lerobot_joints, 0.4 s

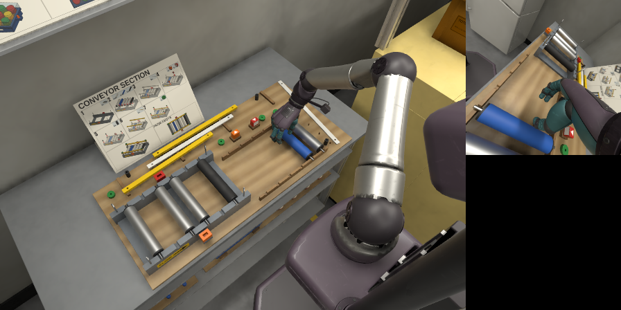R joints 52 70 32 74 -2 61 -124, 505 -194 105, 0 -4 -100, -1 100 -4, 43, tips 15 18 124, 24 76 126, 7 76 125, -10 40 66, -21 39 60. Torso joints 878. Base. Camera 8 420 1130, 44 -33 -83, -61 -79 -1
{"j1.pos": 51.8, "j2.pos": 70.0, "j3.pos": 31.7, "j4.pos": 73.9, "j5.pos": -1.8, "j6.pos": 60.8, "j7.pos": -123.8, "grip.pos": 45, "thumb_x.pos": 15.1, "thumb_y.pos": 18.0, "thumb_z.pos": 124.4, "index_x.pos": 23.7, "index_y.pos": 75.8, "index_z.pos": 125.6, "middle_x.pos": 6.6, "middle_y.pos": 75.9, "middle_z.pos": 125.3, "ring_x.pos": -9.9, "ring_y.pos": 40.0, "ring_z.pos": 65.9, "little_x.pos": -21.3, "little_y.pos": 39.1, "little_z.pos": 59.8, "t1.pos": 877.9, "forward.pos": 0.0, "left.pos": 0.0, "turn_left.pos": 0.0}

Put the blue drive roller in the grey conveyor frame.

{"j1.pos": 52.8, "j2.pos": 73.7, "j3.pos": 29.4, "j4.pos": 66.8, "j5.pos": -4.1, "j6.pos": 63.8, "j7.pos": -126.6, "grip.pos": 45, "thumb_x.pos": 15.2, "thumb_y.pos": 17.7, "thumb_z.pos": 124.4, "index_x.pos": 23.7, "index_y.pos": 75.7, "index_z.pos": 125.5, "middle_x.pos": 6.5, "middle_y.pos": 75.6, "middle_z.pos": 125.3, "ring_x.pos": -10.0, "ring_y.pos": 40.0, "ring_z.pos": 66.1, "little_x.pos": -21.6, "little_y.pos": 39.7, "little_z.pos": 59.1, "t1.pos": 877.9, "forward.pos": -0.2, "left.pos": 0.2, "turn_left.pos": 0.0}
